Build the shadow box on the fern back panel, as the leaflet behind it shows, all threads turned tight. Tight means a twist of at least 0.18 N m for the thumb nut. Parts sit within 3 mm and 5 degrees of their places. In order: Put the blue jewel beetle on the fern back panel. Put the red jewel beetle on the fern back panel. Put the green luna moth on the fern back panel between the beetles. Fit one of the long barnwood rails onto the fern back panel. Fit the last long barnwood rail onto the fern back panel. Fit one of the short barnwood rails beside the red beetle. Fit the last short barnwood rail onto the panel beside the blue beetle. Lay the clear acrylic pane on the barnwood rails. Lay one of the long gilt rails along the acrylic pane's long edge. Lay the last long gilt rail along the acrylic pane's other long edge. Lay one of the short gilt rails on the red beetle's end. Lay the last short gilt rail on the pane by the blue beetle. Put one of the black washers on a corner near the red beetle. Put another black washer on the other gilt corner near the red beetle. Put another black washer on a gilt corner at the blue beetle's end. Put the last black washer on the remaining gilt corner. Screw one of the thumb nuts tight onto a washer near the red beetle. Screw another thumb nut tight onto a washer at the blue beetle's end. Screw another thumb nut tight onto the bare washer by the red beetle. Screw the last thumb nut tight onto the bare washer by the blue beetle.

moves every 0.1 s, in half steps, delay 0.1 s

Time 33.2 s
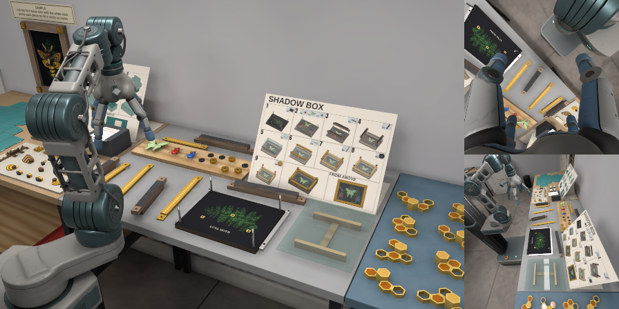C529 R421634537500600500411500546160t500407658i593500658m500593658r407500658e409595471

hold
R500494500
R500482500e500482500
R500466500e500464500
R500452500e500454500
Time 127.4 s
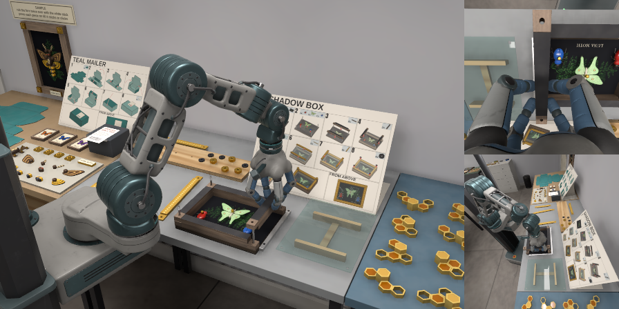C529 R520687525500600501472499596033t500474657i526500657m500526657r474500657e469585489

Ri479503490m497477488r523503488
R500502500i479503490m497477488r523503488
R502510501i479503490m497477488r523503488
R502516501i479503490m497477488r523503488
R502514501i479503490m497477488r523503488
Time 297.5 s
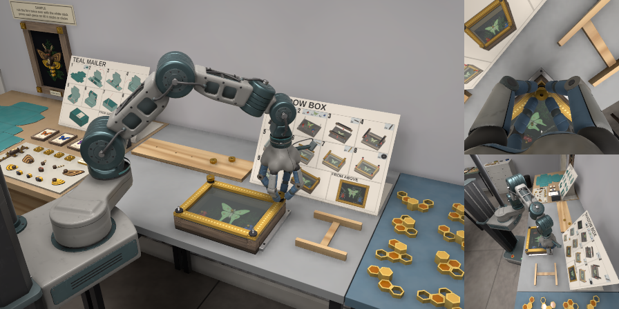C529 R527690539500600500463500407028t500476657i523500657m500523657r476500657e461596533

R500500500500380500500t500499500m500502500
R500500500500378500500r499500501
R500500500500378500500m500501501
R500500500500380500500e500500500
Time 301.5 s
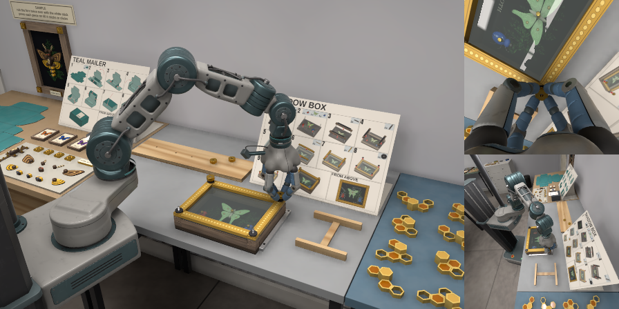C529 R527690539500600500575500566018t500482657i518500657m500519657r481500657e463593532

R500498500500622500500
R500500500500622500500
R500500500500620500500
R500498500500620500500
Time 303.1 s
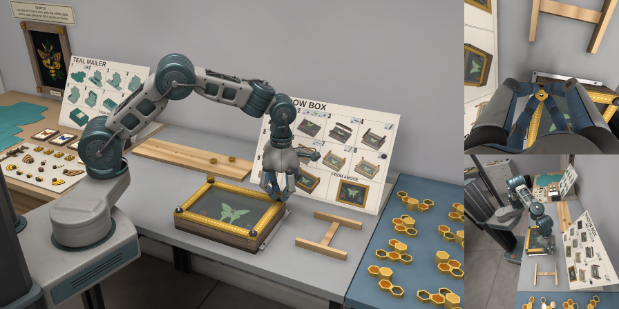C529 R527690539500600500407500463018t500482657i518500657m500518658r481500657e461598533

R498498499500504500500m498477487r523501487
Rm498476486
Rt500511495i484500491m499482491r518500491
Rt500504498i494500497m499494497r506500497
R500498500500496500500t500499500i501500500m500501500r499500500
R500498500500488500500t500497500i503500500m500503500r497500500
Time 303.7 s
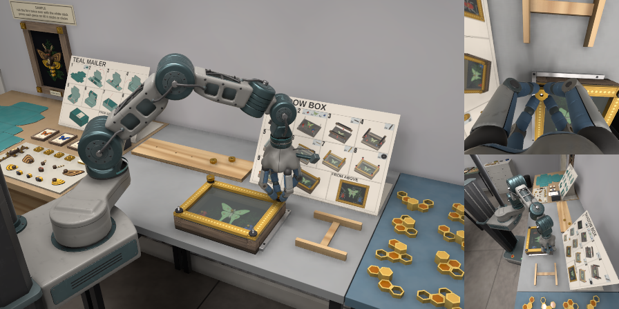C529 R527690539500600500405500467019t500481657i519500657m500519658r481500658e461598533

R500500500500476500500t500495500i505500500m500505500r496500500
R497500501501440498500
R499500502501404498500t500498500r497500500
R500498500500386500500
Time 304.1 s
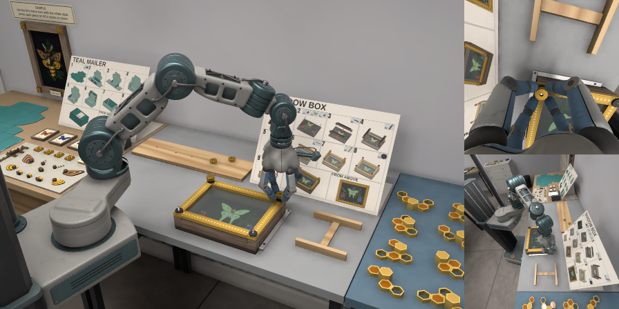C529 R527690539500600500415500447028t500476657i523500657m500523658r477500658e461597533

R501500498500380500500
R501500498500380500500t500499500e503500499
R500498500500378500500
R499500502500378500500
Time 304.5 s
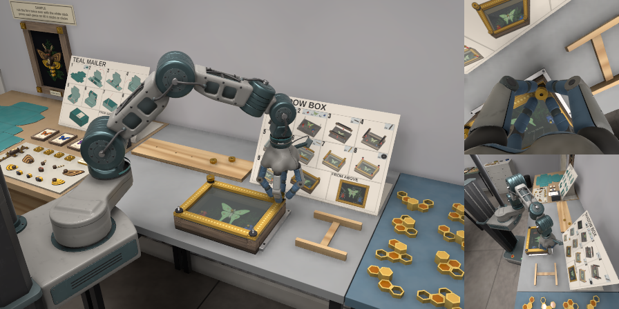C529 R527690539500600500484500401030t500476657i524500657m500525658r475500658e461596532

R500500500500380500500
R501500498500380500500
R500500500500378500500e500500500
R500500500500378500500
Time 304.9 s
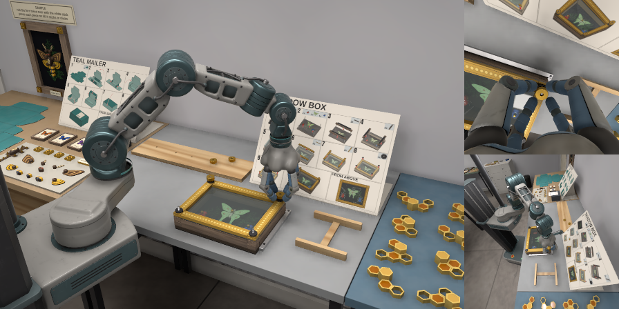C529 R527690539500600500566500425031t500475657i524500657m500525658r475500658e462595532

R500500500500380500500
R500500500500380500500
R500500500500378500500
R500498500500378500500e500500500
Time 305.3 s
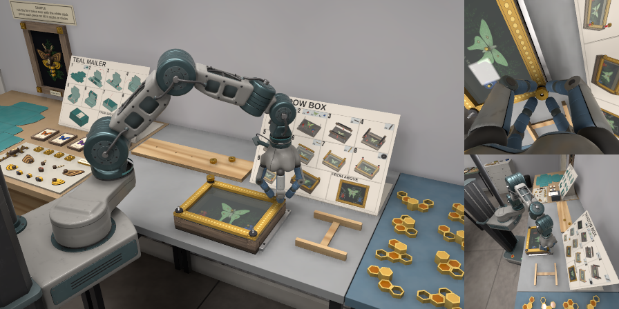C529 R527690539500600500600500504031t500475657i524500657m500525658r475500658e462594532

R500500500500380500500
R500500500500380500500
R500500500498378499500
R500500500498378499500
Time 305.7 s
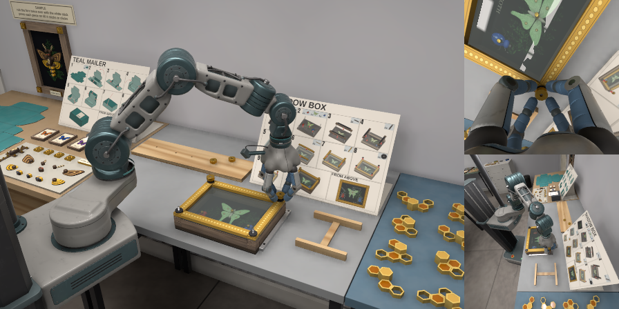C529 R527690539500600500560500580031t500475657i524500657m500525658r475500658e463594532

R499500502500378500500
R501498498500380500500
R501500498500380500500e500500500
R500500500500380500500
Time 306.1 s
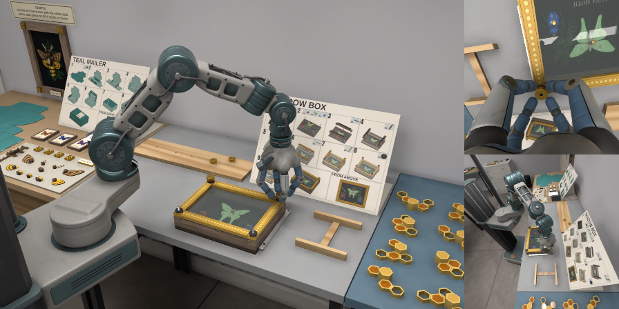C529 R527690539500600500476500597031t500475657i524500657m500525658r475500658e463592531

R499500502500378500500
R500500500500378500500
R500500500500386500500
R498500499500428500500
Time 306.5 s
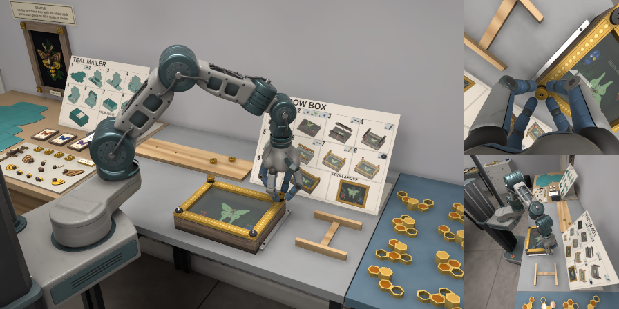C529 R527690539500600500410500543031t500475657i524500657m500525658r475500658e464591531

hold
hold
R500500500500500500500
hold
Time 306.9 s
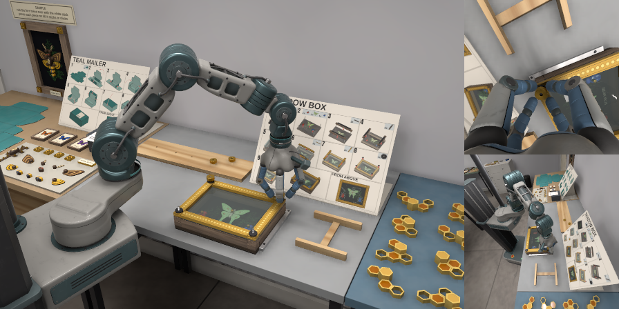C529 R527690539500600500401500512031t500475657i524500657m500525658r475500658e464591531

hold
R500500500500502500500t500505500i495500500m500494500r506500500
R500500500500504500500
R500500500500510500500t500505500i495500500m500494500r506500500
R500500500500524500500t500499500i495500500m500494499r501500499
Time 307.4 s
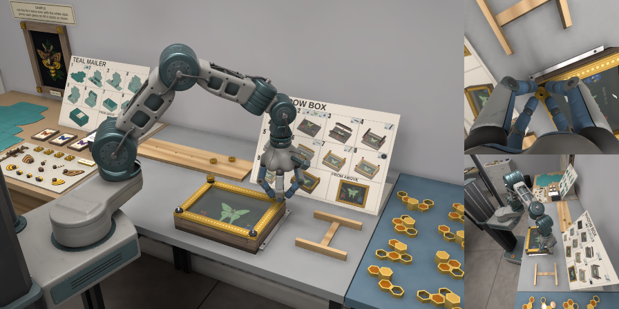C529 R527690539500600500401500513024t500478658i522500658m500521658r478500658e464591531

R500500500500560500500t500505497i492500496m500491495r509500495
R500500500500596500500t500511495i484500492m500483491r518500491
R502500501500614500500t500516492i479500487m500478487r524500487e494510504
R502498501498620499500t500514493m500479488
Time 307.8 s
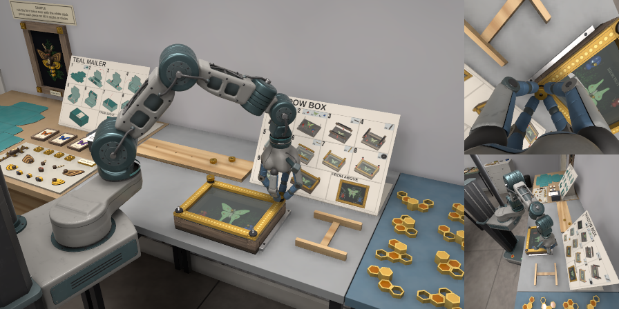C529 R527690539500600500414500552019t500479657i519500657m500518657r480500657e464591531

R500498500498622499500
R501498498500622500500
R501498498500622500500
R501498498500622500500
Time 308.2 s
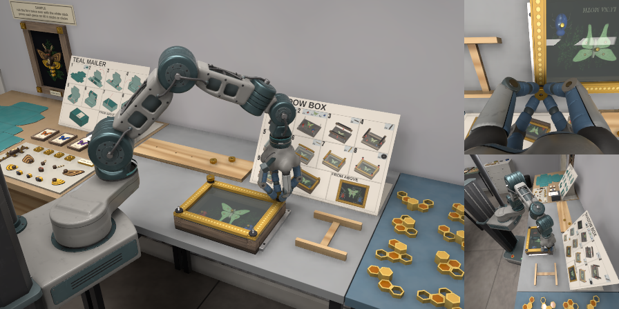C529 R527690539500600500485500599018t500480656i518500657m500518657r481500657e463593532

R499498497500620500500
R499498497500620500500e495508502
R499498497500622500500
R498498499500622500500
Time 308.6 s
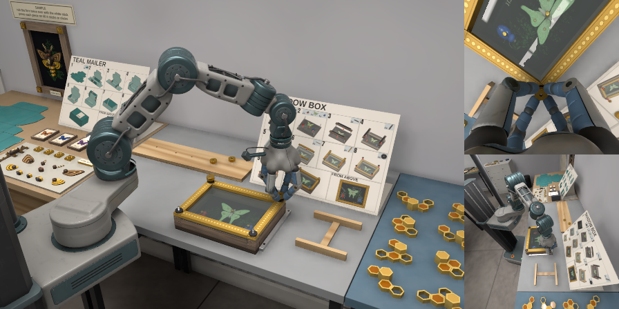C529 R528691539500600500567500574018t500480656i518500657m500518657r481500657e463594532

R498498499502622501500
R498498499502622501500
R496498498500622500500
R496498498500620500500e492508503
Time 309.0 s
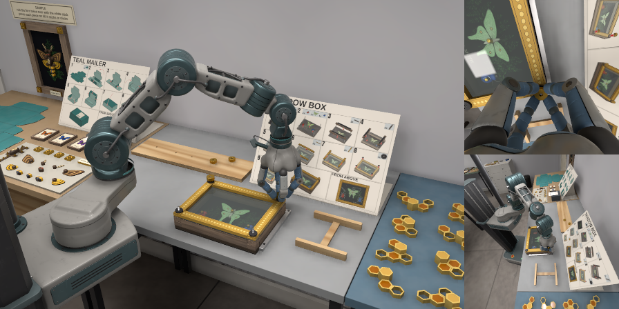C529 R528691539500600500600500495018t500480656i518500657m500518657r481500657e462595532

R498498499500620500500
R497498501502622501500
R497498501502622501500
R497498501500620500500
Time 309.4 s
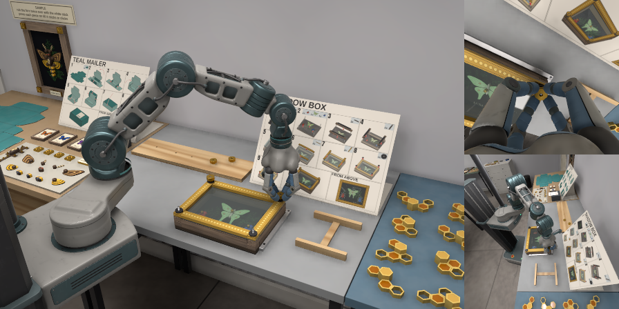C529 R528691538500600500559500419018t500480656i518500657m500518657r481500657e462596532

R497498501500620500500
R497498501500622500500
R499498502500622500500e495506502
R499498502500620500500
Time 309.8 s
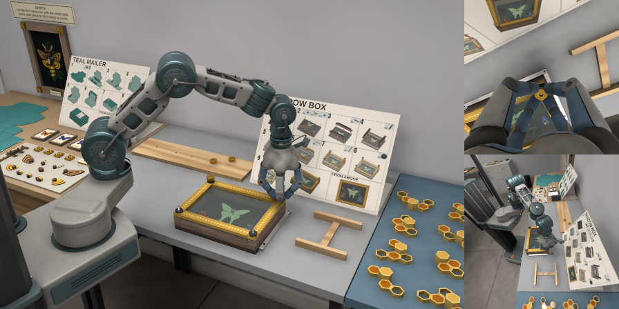C529 R527691538500600500475500403018t500480656i518500657m500518657r481500657e462596532

R499498502501620498500
R499498502501614498500
R499498502500572500500
R500498500500528500500
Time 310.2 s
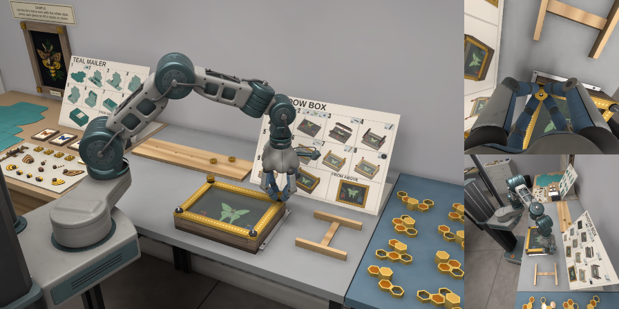C529 R527691538500600500410500456018t500480656i518500657m500518657r481500657e461597533

hold
Rt500511495i483499491m499482490r519499490
Rt500508497i486499493m499486493r515499493
Ri486499493m499486493r515499493
Rt500509496i486499493m499486492r516499492
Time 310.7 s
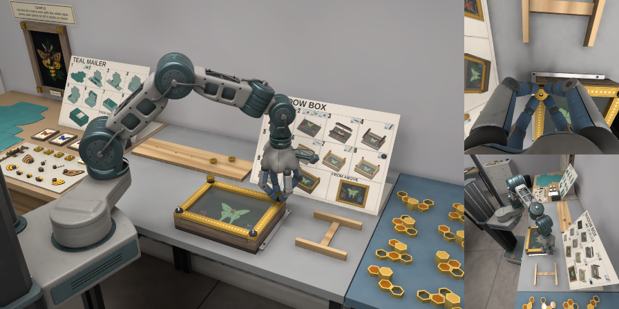C529 R527691539500600500405500467019t500480657i519500657m500518657r481500657e461597533

R502496501i486499493m499486493r516499492
Ri486498493m499486493r516498492
Ri486498493m499486493r516498492
Rt500510495i484498491m499483491r518498491
Rt500512494i481498489m499481489r520498489
Rt500506497i490499495m500490495r510499495
R500496500500498500500t500499500i501500500m500501500r499500500
R500496500500494500500t500497500i502500500m500502500r498500500
R502496501500486500500t500496500i504500500m500504500r496500500
R500498500500460500500
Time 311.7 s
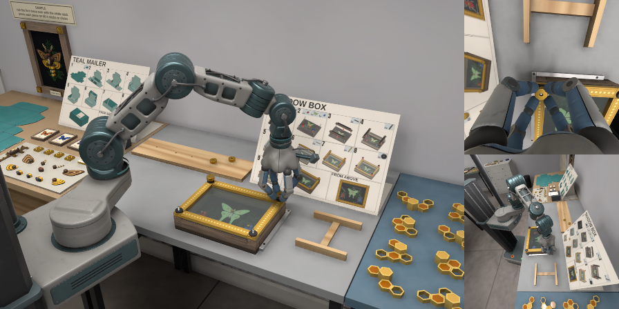C529 R527690539500600500406500465022t500478657i520500657m500520658r479500658e461597533

R500500500500420500500t500499500e497504501
R500502500500392500500i502500500m500503500r498500500
R500500500500382500500
R500500500500380500500t500499500
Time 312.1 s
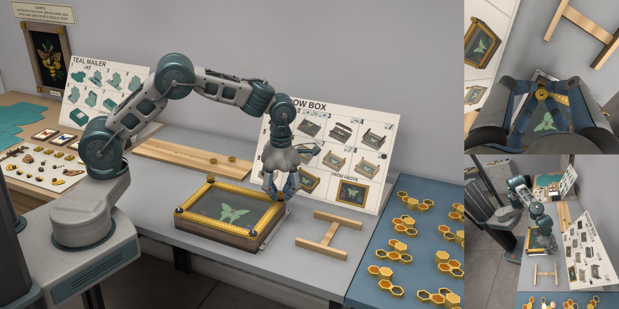C529 R527690539500600500444500417028t500476657i523500657m500523657r476500657e461597533

R500500500500380500500t500499501i501500501r499500500
R500500500500378500500
R500500500500378500500
R498500499500378500500e500500500
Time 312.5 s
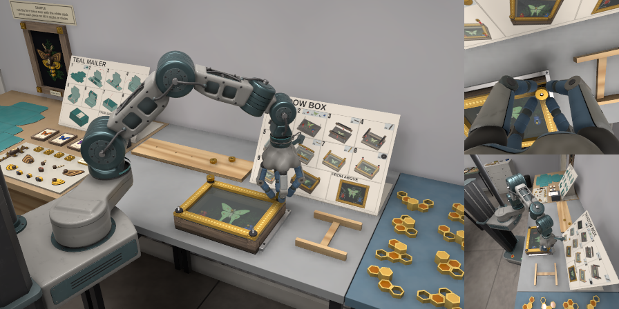C529 R527690539500600500517500402030t500475657i525500658m500525657r475500657e462596533

R500498500500378500500
R500498500500380500500
R501500498500380500500
R500502500500378500500
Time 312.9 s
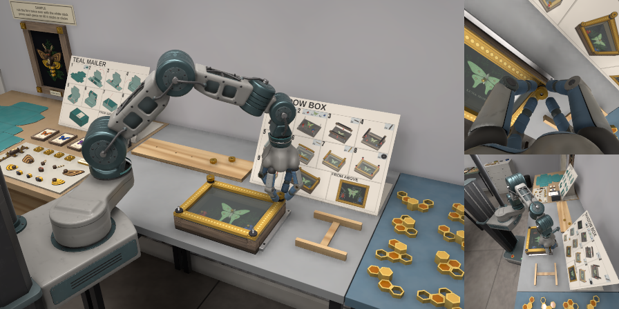C529 R527690539500600500587500451030t500475658i525500658m500525657r475500658e462595532

R499500502500378500500
R500498500500380500500e500502500
R500500500500380500500
R500500500500378500500
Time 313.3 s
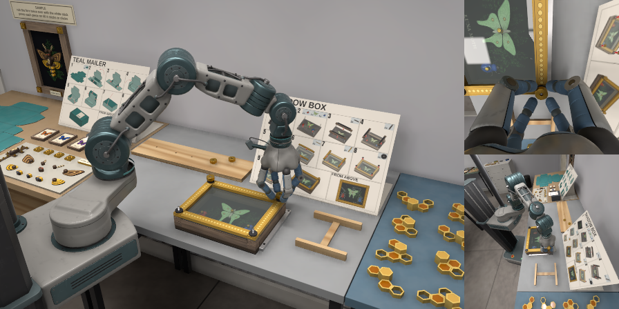C529 R527690539500600500593500537030t500475658i525500658m500525657r475500658e462594532

R500500500498378499500
R500500500498380499500
R498500499500380500500
R500500500500378500500
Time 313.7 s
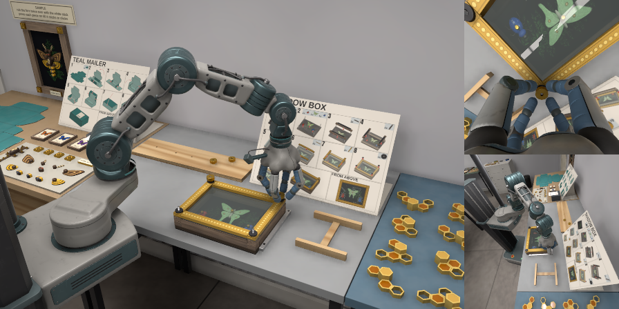C529 R527690539500600500531500595030t500475658i525500658m500525657r475500658e463593532

R500500500500378500500e500500500
R500500500500380500500
R500498500500380500500
R501500498500378500500
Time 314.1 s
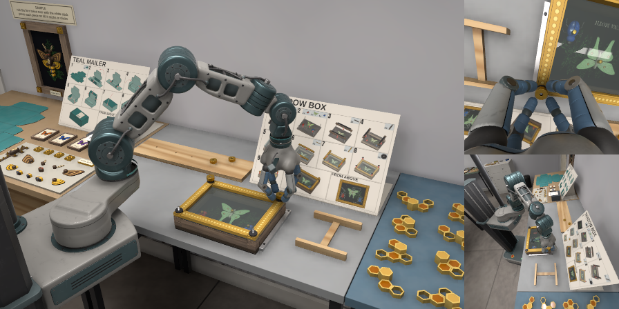C529 R527690539500600500446500584030t500475658i525500658m500525657r475500658e463593531

R500500500500378500500
R500500500498406499500
R500498500500452500500
R500500500500486500500
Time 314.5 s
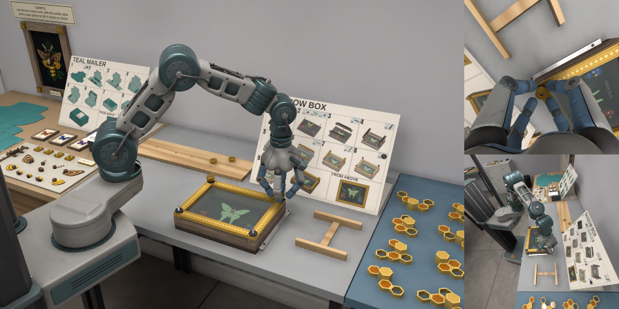C529 R527690539500600500402500518030t500475658i525500658m500525657r475500658e464591531

hold
hold
R499500502500502500500t500505500i494500500m500495500r505500500
R500500500500504500500
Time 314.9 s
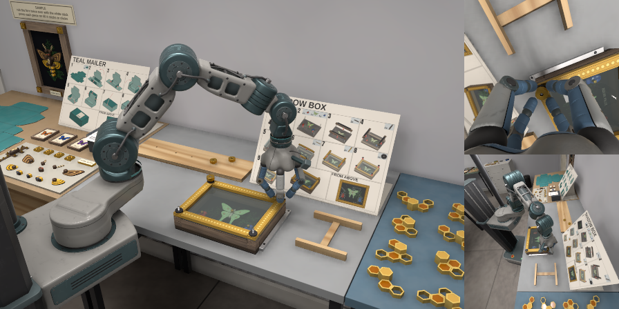C529 R527690539500600500401500512030t500475658i525500658m500525657r475500658e464591530

R500500500500510500500t500505500i494500500m500495500r505500500
R500500500500524500500t500501500i499500499r505500500
R500502500500560500500t500504498i493500497m500494498r505500498
R500502500500596500500t500509495i485500492m500486493r513500493e494506504
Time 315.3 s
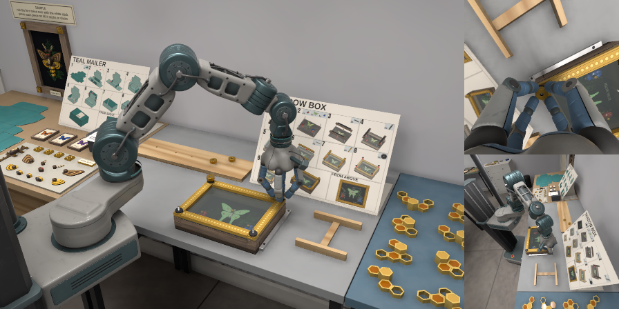C529 R527690539500600500403500525023t500479658i521500658m500521658r479500658e464591531

R500500500500616500500t500514492i477500488m500479488r520500488
R500498500500620500500t500514493i477500488m500478488r521500488
R500498500500620500500m500479488
R500498500500622500500
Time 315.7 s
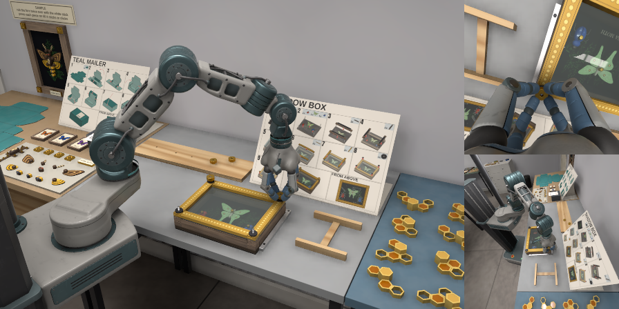C529 R527690539500600500463500593018t500481656i518500657m500519657r481500657e464592531

R500498500500622500500e492508503
R500498500500622500500
R500498500500622500500
R500498500500620500500
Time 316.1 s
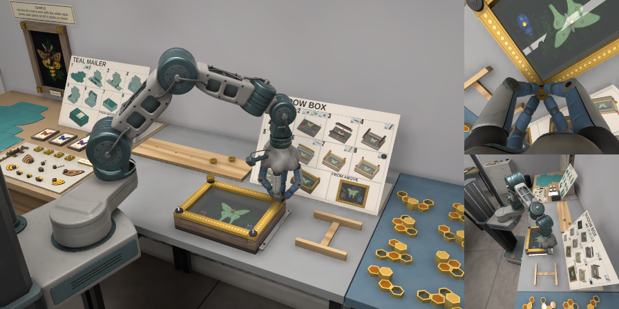C529 R527690539500600500539500592018t500481656i518500657m500519657r481500657e463594532

R500498500500620500500
R500498500500622500500
R500498500500622500500e495506502
R500498500500622500500
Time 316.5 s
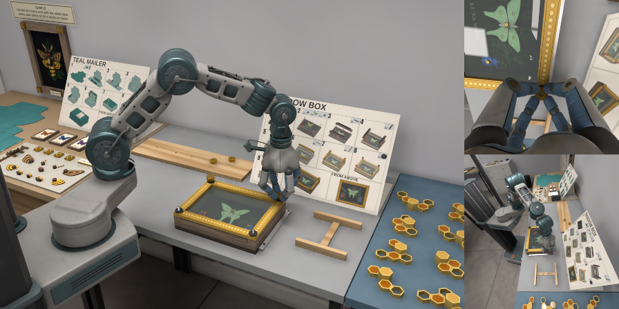C529 R527691539500600500596500528018t500481656i518500657m500519657r481500657e463594532

R500498500500622500500
R500498500500622500500
R500498500500620500500
R500498500500620500500e495508502
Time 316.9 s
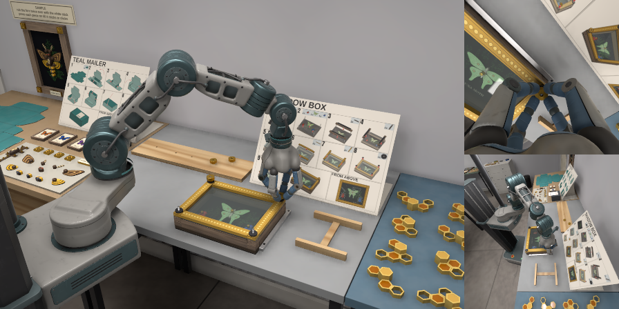C529 R527691539500600500582500443018t500481656i518500657m500519657r481500657e462595532

R500498500500622500500
R498498499500622500500
R500498500500622500500
R500498500500622500500
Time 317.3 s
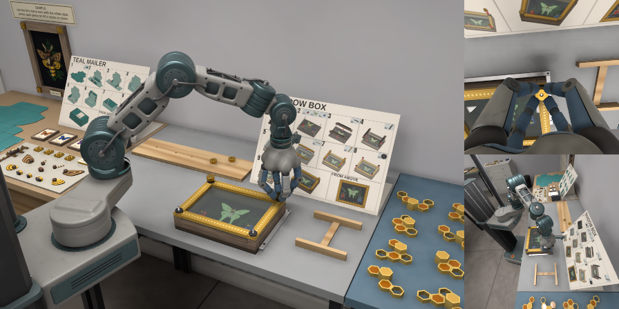C529 R527691539500600500508500400018t500481656i518500657m500519657r481500657e462596533

R498498499500622500500
R498498499500620500500e493508501
R500498500500620500500
R500498500500614500500
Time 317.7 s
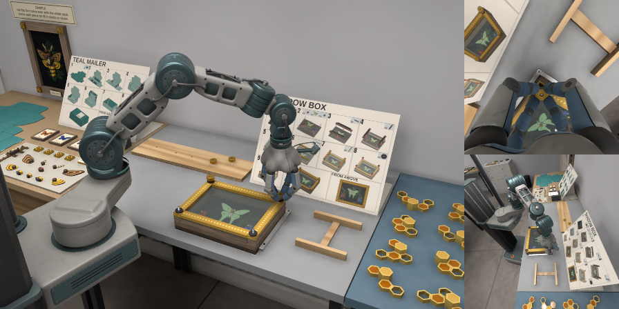C529 R527691539500600500428500431018t500481656i518500657m500519657r481500657e461597533

R500498500500572500500
R500498500500528500500
Rt500510495i481500490m500482490r518500490
Rt500508496i485500492m500486492r514500492
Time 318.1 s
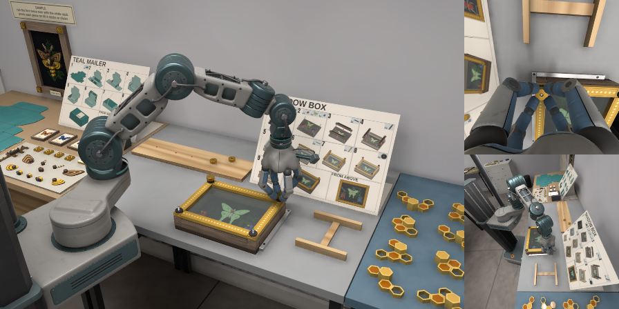C529 R527691539500600500405500468018t500481656i518500657m500519657r481500657e461598533

Rt500506498i488500495m500489495r511500495
R500498500500498500500t500502499i496500498m500496498r504500498
R500498500500496500500t500499500i501500500m500501500r499500500
R500498500500490500500t500497500i503500500m500503500r497500500
R500498500500476500500t500497500i503500500m500503500r497500500
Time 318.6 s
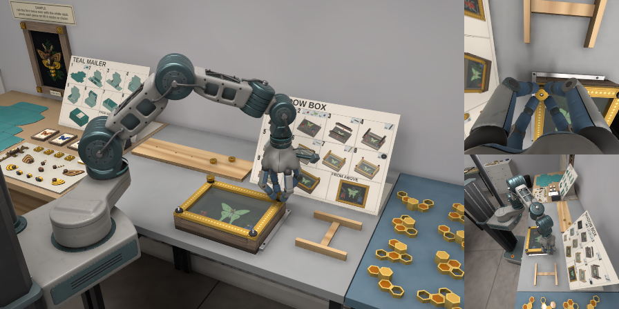C529 R527690539500600500406500466022t500480657i520500658m500521657r479500657e461598533

R500500500500440500500
R500500500500406500500i503500500m500502500
R498500499500386500500t500499500r498500500
R498500499500380500500t500499500e500500500
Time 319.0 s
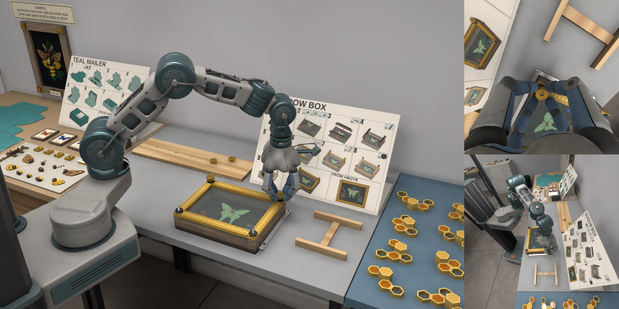C529 R527690539500600500443500418027t500477657i524500658m500523657r477500657e461596533

R500500500500378500500t500498500i501500500m500501500
R500500500500378500500m500501500
R501500498500380500500m500501500r499500500
R500500500500380500500
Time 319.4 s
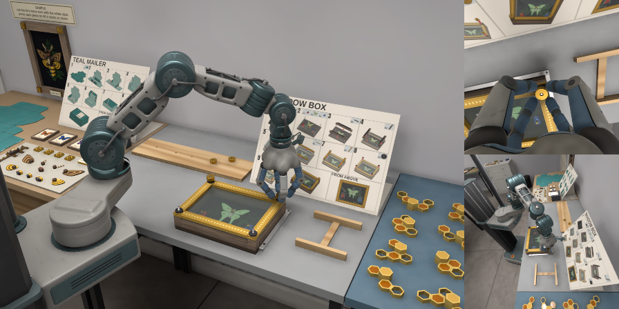C529 R527690539500600500517500401030t500475657i525500658m500524657r475500657e461596533

R499500502500378500500
R500500500500378500500e500502500
R500500500500378500500
R500500500500378500500
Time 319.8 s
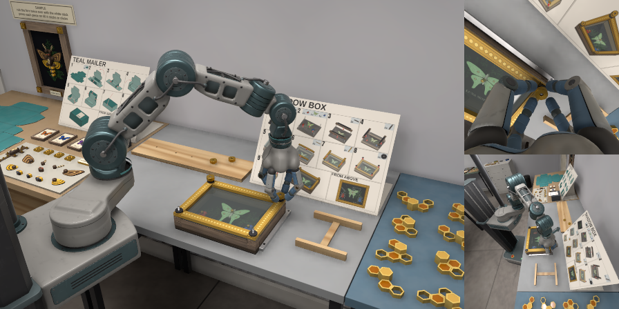C529 R527690539500600500587500451030t500475657i525500658m500525657r475500657e462595532

R500498500500380500500
R500500500498380499500
R500500500498378499500
R500500500499378502500
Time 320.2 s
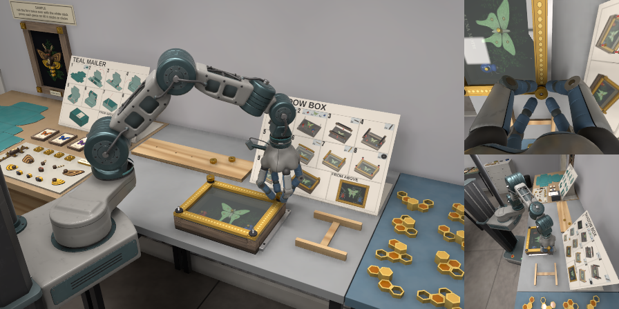C529 R527690539500600500588500547030t500475657i525500658m500525657r475500657e462594532

R501500498499380502500e503500499
R500500500500380500500
R497500501500378500500
R500500500500378500500
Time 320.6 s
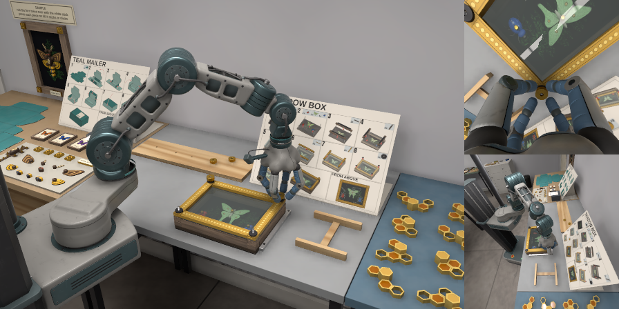C529 R527690539500600500531500595030t500475657i525500658m500525657r475500657e463594532

R501500498500380500500
R500498500500378500500e500498500
R500500500500378500500
R499500502500378500500
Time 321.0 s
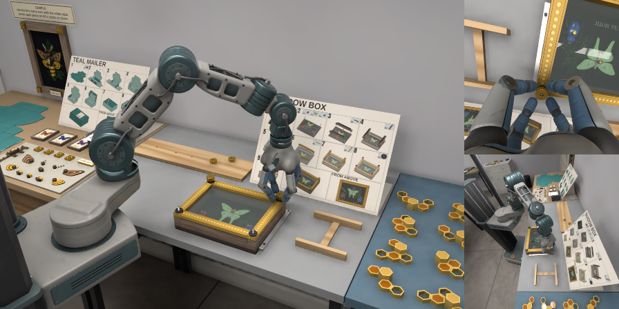C529 R527690539500600500445500584030t500475657i525500658m500525657r475500657e463592531

R500500500500380500500
R500500500500388500500
R500500500500428500500
R500498500501472498500
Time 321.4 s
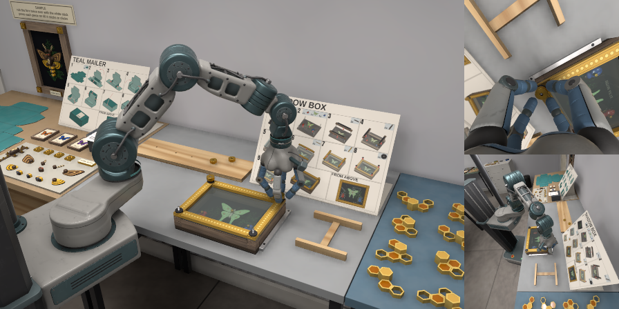C529 R527690539500600500401500517030t500475657i525500658m500525657r475500657e464591531

R500500500
hold
hold
hold
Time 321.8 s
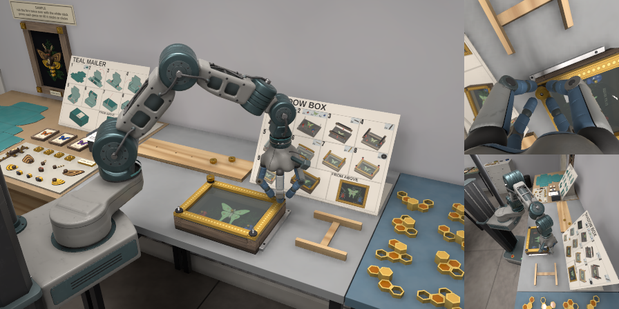C529 R527690539500600500401500512030t500475657i525500658m500525657r475500657e464591531

hold
hold
R500502500
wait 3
Rt500504500i494500499m500496500r504500500
R500500500500504500500
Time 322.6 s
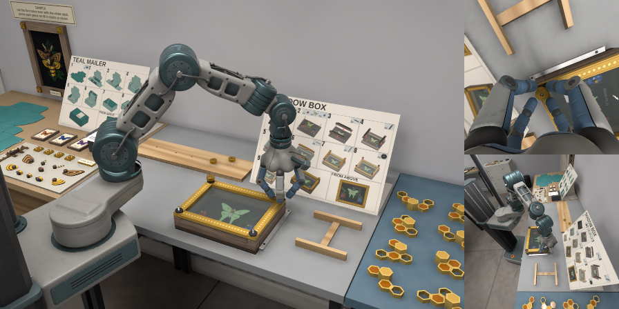C529 R527691539500600500401500512030t500475657i525500658m500525657r475500657e464591531

R500500500500510500500i495500500m500496500r504500500
R500500500500524500500t500504500i501500500m500496500r504500500
R500500500500560500500t500499500i501500500m500501500r505500500e496508505
R500500500500594500500t500502499i494500497m500496498r504500498
